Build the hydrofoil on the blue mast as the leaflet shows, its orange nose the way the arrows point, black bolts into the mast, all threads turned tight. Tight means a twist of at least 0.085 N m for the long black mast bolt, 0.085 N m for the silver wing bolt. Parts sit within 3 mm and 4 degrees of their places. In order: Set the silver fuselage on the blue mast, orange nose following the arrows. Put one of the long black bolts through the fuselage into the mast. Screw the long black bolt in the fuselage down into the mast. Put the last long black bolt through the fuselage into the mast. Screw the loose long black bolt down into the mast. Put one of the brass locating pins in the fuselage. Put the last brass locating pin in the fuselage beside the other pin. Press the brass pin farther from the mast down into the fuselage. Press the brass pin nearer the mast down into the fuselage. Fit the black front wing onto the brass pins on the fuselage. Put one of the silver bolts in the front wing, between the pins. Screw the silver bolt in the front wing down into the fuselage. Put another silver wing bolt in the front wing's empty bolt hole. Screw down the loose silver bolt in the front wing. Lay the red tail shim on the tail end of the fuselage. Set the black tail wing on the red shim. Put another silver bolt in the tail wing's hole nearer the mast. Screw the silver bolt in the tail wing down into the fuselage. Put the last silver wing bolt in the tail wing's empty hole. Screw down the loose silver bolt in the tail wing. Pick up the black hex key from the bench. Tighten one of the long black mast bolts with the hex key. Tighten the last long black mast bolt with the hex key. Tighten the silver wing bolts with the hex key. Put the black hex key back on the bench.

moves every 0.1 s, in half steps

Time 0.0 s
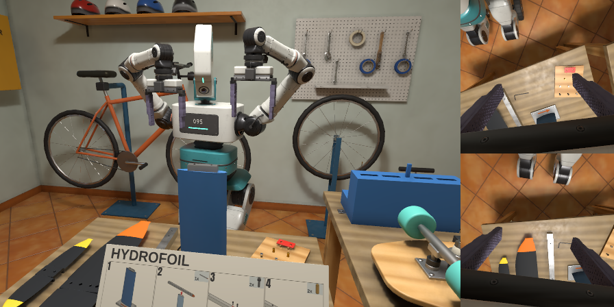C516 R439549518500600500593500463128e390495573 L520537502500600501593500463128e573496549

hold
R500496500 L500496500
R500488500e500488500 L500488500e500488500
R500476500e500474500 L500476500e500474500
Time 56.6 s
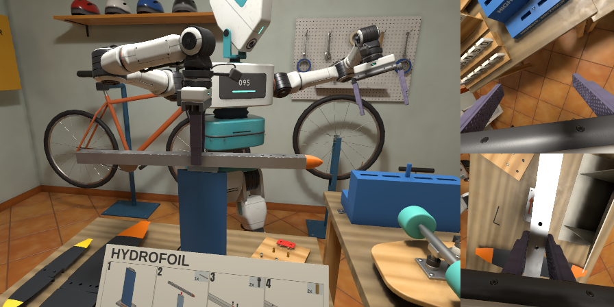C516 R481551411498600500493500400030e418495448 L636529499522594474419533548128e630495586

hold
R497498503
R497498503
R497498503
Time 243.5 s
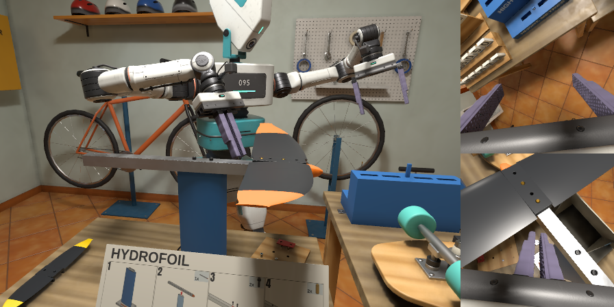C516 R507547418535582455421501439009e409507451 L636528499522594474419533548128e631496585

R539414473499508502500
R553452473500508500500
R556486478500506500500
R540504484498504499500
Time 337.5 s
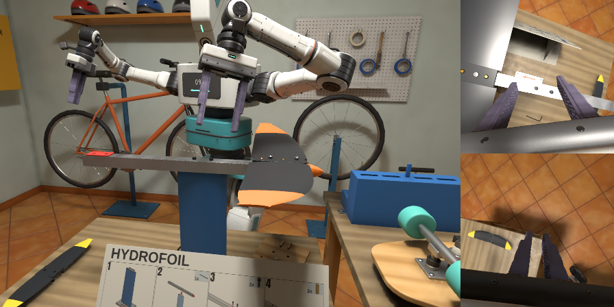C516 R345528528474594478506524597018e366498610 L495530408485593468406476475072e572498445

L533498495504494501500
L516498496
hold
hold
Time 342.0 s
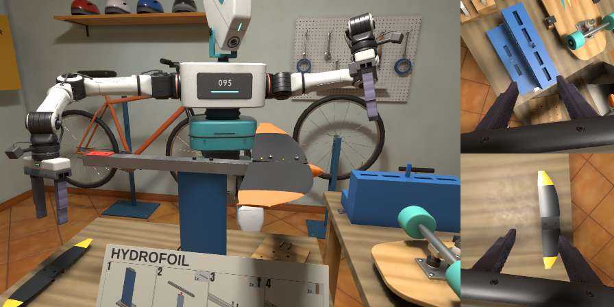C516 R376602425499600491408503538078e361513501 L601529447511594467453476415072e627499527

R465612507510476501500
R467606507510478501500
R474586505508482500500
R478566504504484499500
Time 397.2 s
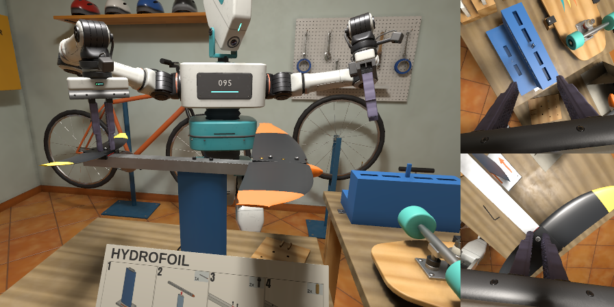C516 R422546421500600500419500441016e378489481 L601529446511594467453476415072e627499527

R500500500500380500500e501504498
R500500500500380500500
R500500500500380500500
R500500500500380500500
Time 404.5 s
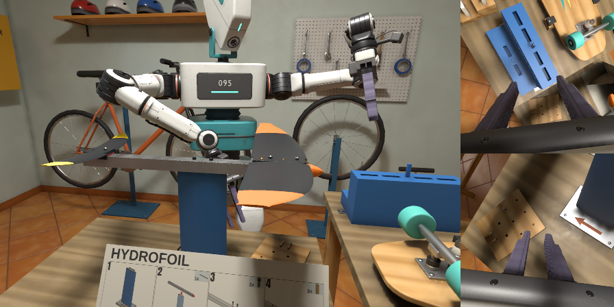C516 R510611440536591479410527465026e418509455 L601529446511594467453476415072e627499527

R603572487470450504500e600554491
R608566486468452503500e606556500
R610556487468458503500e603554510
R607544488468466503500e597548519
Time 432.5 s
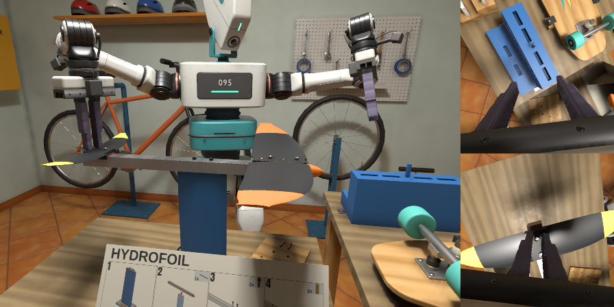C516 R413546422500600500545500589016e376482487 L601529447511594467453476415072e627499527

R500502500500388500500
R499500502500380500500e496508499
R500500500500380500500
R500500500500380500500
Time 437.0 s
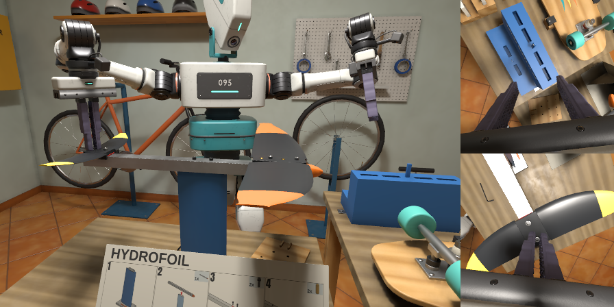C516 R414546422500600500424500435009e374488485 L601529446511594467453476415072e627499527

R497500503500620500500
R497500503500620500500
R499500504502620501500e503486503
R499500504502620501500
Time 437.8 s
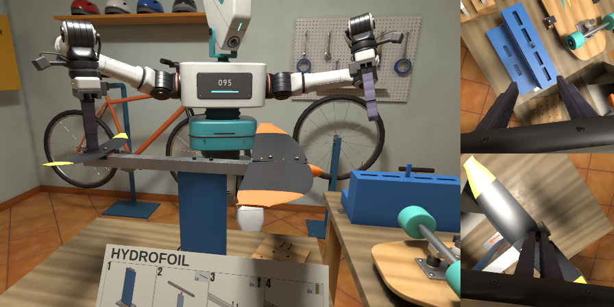C516 R413546422500600499454501589009e375485486 L601529446511594467453476415072e627499527

R499500502502618501500
R499500502502620501510
R499500502500620500507e503486503
R499500502500602500500
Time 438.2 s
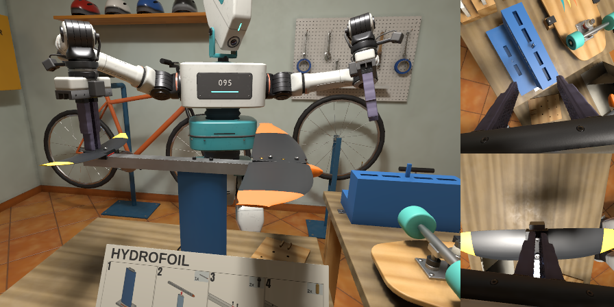C516 R413546422500600500540500592009e375482487 L601529446511594467453476415072e627499527

R500500500500520500500
R500500500500432500500
R500500500500388500500
R500500500500380500500e499508498
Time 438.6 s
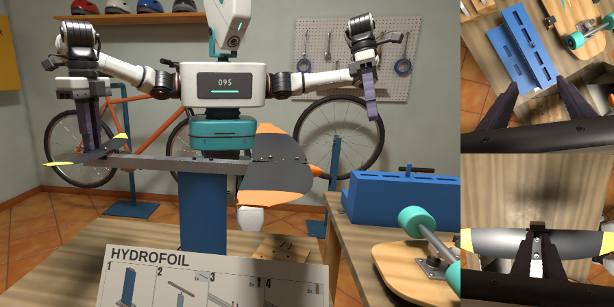C516 R413546422500600500514500599016e375484487 L601529446511594467453476415072e627499527

R500500500500380500500
R500500500500380500500
R500500500500380500500
R500500500499380502500e498506499
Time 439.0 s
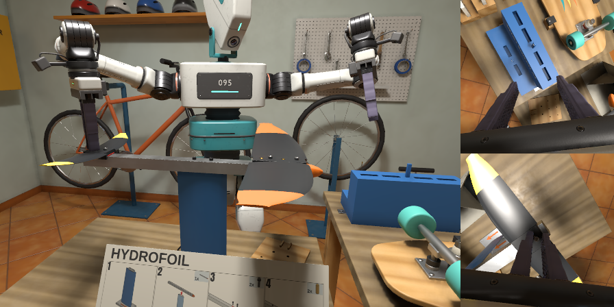C516 R413546422500600500431500573016e374486486 L601529446511594467453476415072e627499527

R500500500499380502500
R500500500500380500500
R500500500500380500500e498506499
R500500500500380500500
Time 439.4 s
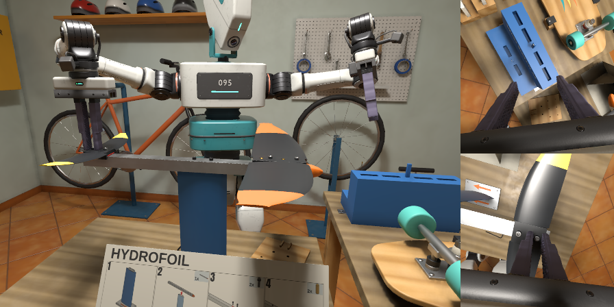C516 R413546422500600500400500491016e374487486 L601529446511594467453476415072e627499527

R500500500500380500500
R498502499500380500500
R500500500500380500500e501502498
R500500500500380500500
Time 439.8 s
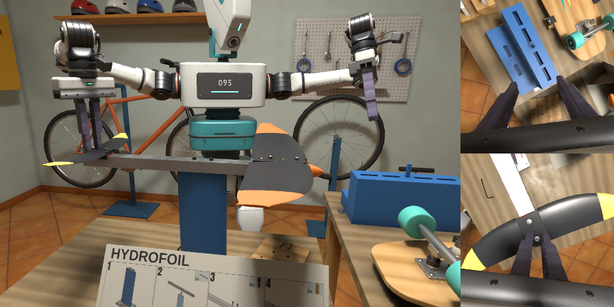C516 R413546422500600500445500417016e374489485 L601529446511594467453476415072e627499527

R500500500500380500500
R500500500500380500500
R500500500500380500500e501502498
R500500500500380500500
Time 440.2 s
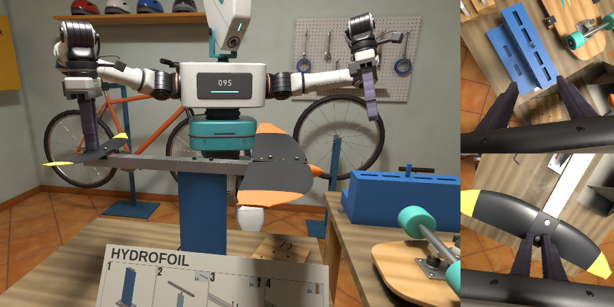C516 R413546422500600500531500405016e373490485 L601529446511594467453476415072e627499527

R500500500499380502500
R500500500499380502484
R500500500502380501500e501502498
R500500500502388501500
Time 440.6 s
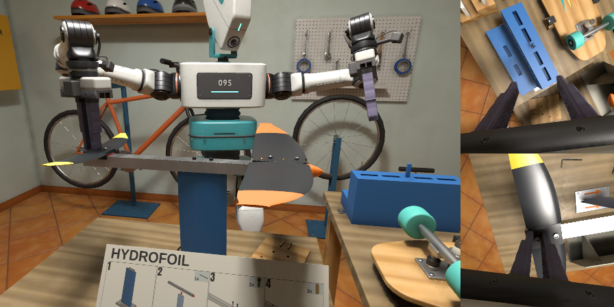C516 R413546422500600500594500465016e373492485 L601529446511594467453476415072e627499527

R500500500500430500500
R500500500500474500500
R498500499
hold
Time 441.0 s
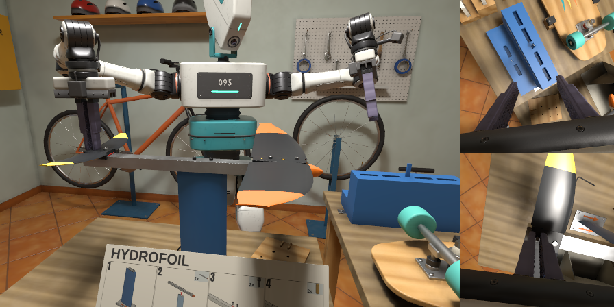C516 R413546422500600500600500496008e373492484 L601529446511594467453476415072e627499527

hold
hold
R498500499500550500500
R498500499500600500500
R498500499499620502500e501490504
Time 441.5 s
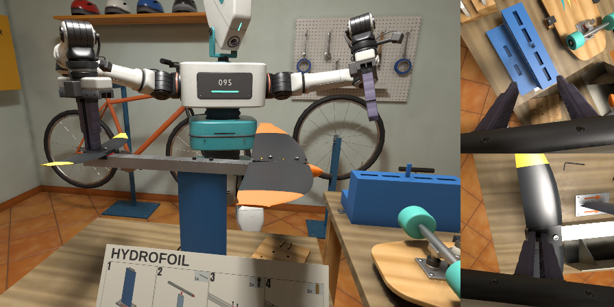C516 R414546422500600500587500451008e373492484 L601529446511594467453476415072e627499527

R498500499499622502500
R498500499500622500500
R498500501500622500500
R498500501500622500500e501488502
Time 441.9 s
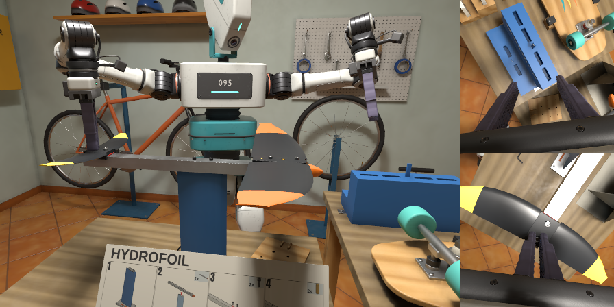C516 R414546422500600500516500401008e374491485 L601529446511594467453476415072e627499527

R498500501500622500500
R498500501500622500500
R498500501500622500500
R499500502500620500500e501490502
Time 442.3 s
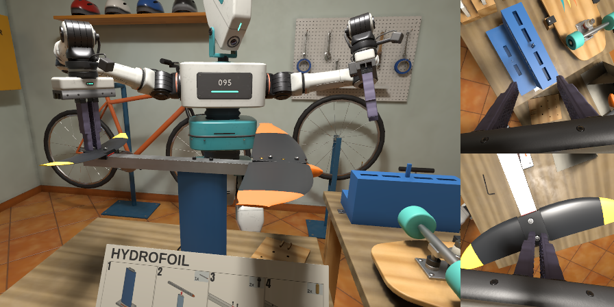C516 R413546422500600500433500426009e374489485 L601529446511594467453476415072e627499527

R500500500500620500500
R501500498500622500500
R501500498500622500500e503488503
R498500499500620500500
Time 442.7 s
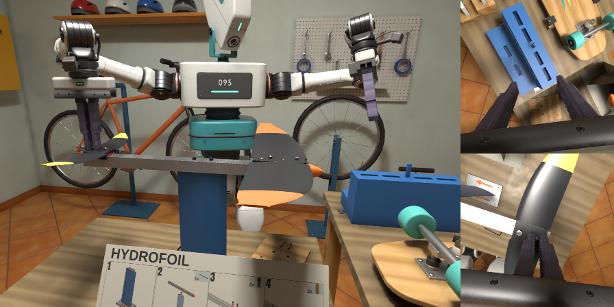C516 R413546422500600500400500507009e374487486 L601529446511594467453476415072e627499527

R498500499500620500500
R498500499499622502500
R498500499499622502500e503488503
R498500501500620500500
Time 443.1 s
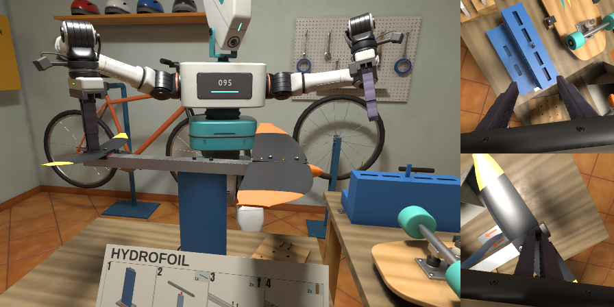C516 R413546422500600499443501582009e375485486 L601529446511594467453476415072e627499527

R499500502500620500500
R499500502502622501500e504488501
R499500502502622501500
R499500502500620500500
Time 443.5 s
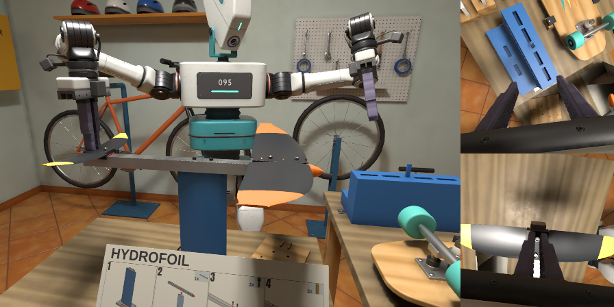C516 R413546422500600500530500596009e375483487 L601529446511594467453476415072e627499527

R499500502500612500500e503488503
R500500500501570498500
R500500500501526498500
R500500500500506500500
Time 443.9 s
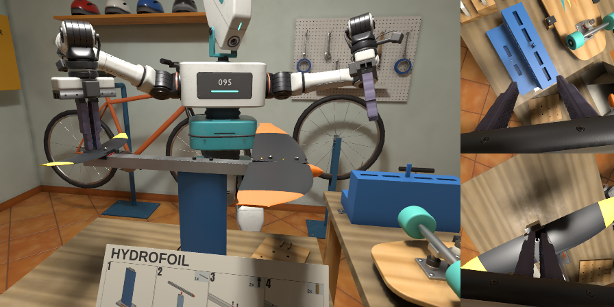C516 R413546422500600500566500575009e375482487 L601529446511594467453476415072e627499527

hold
hold
R500500500500500500510
R500500500500500500509
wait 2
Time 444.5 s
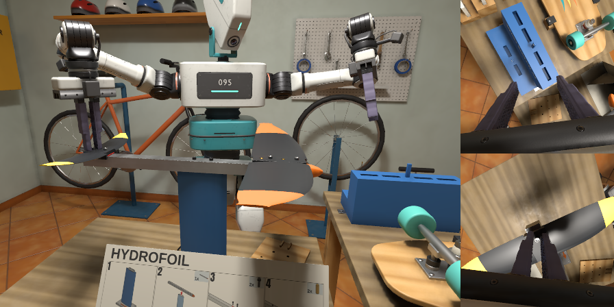C516 R413546422500600500566500575019e375482487 L601529446511594467453476415072e627499527

R500498500
R500488500
R502472501500498500508
R506454502500494500500
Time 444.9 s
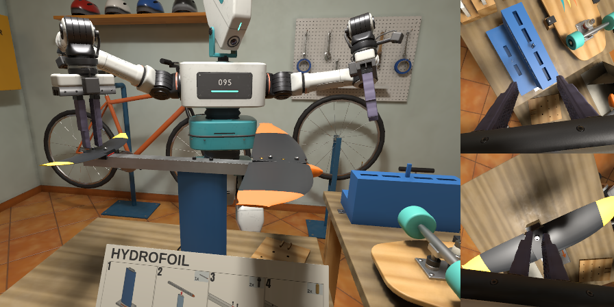C516 R413543422500600500566500575018e376481487 L601529446511594467453476415072e627499527

R513444504500486500500
R540448511500458500500
R569460521500428500500
R582480525499414502500
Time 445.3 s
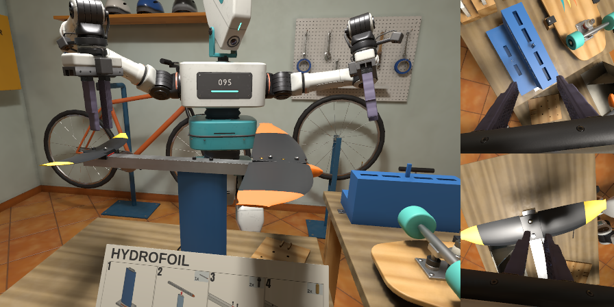C516 R422533424500600499540500592026e379477486 L601529446511594467453476415072e627499527

R584496528501412502500e528486481
R582506525502414501500e529488479
R582506525501414498500e529492477
R584508526501412498500
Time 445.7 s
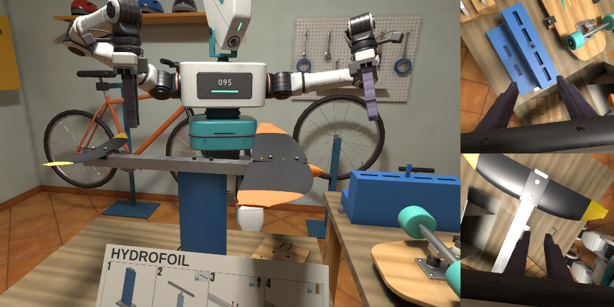C516 R440533430499600500476500597026e386474481 L601529446511594467453476415072e627499527

R584508526500412500500
R582504525500412500500
R582502525501412498500
R582500525501412498500
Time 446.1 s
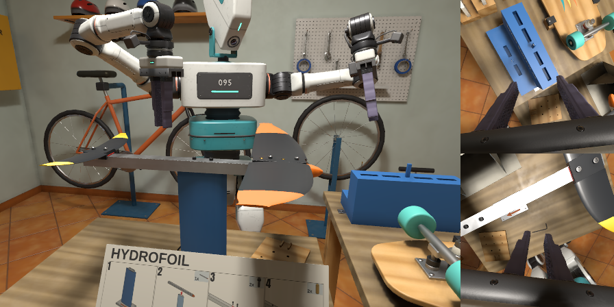C516 R458534436499600500421500561026e394474474 L601529446511594467453476415072e627499527

R584498526501412498500e551494473
R584498526500414500500e557494474
R582498525500414500500e559498473
R582498525501412498500e559504473
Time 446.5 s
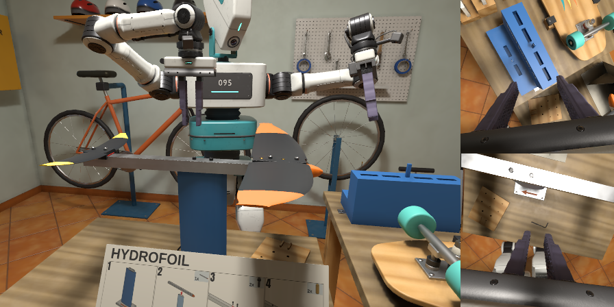C516 R476534441499600500400499500026e407473468 L601529446511594467453476415072e627499527

R582498525501412498500e563504476
R582500527500412500500
R584500526500412500500
R584502526501412498500
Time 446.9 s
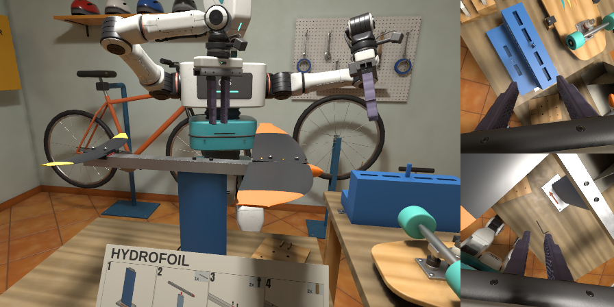C516 R494533447499600500422499438026e422474463 L601529446511594467453476415072e627499527

R582502525501412498500
R582502525500412500500
R582502525500414500500
R575502523501420498500
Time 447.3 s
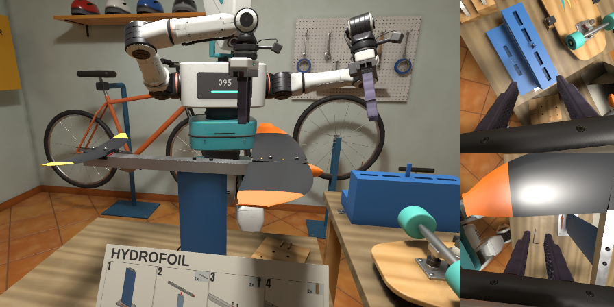C516 R512534453499600500476500403026e439478461 L601529446511594467453476415072e627499527

R565502520501430498500
R544500514500452500500
R525500507498474499500
R510500503499488498500
